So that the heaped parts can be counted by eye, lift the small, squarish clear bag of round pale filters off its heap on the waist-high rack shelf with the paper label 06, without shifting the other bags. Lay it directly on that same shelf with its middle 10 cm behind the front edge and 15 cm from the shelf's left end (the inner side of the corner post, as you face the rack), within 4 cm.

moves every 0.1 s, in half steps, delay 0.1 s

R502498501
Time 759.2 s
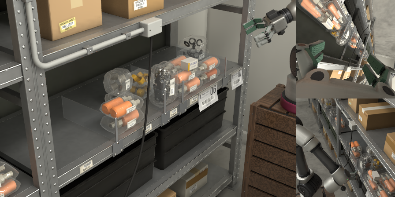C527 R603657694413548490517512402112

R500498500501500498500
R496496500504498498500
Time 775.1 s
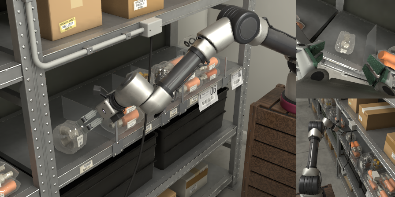C527 R452695587437568538552500585112

hold
R506492499
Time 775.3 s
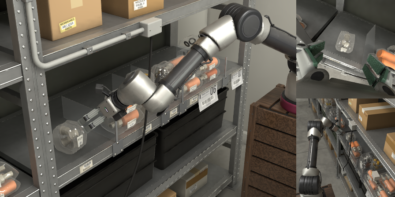C527 R454694586437568538552500585112

R503494499
hold
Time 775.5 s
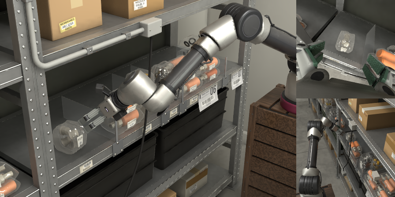C527 R454694586437568538552500585112

hold
hold
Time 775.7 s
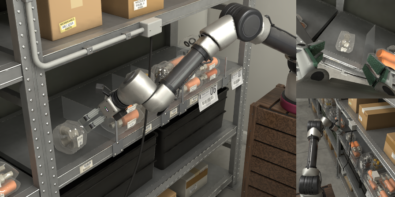C527 R454694585437568538552500585112

hold
hold
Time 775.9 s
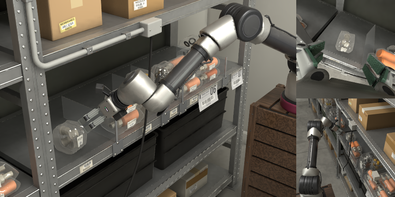C527 R454694585437568538552500585112

hold
hold
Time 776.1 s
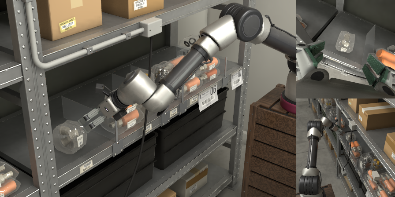C527 R454694586437568538552500585112

hold
hold
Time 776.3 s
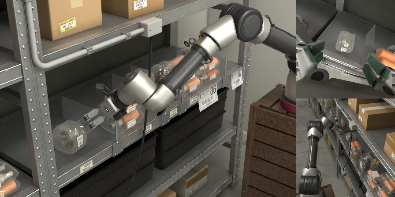C527 R454694586437568538552500585112

done
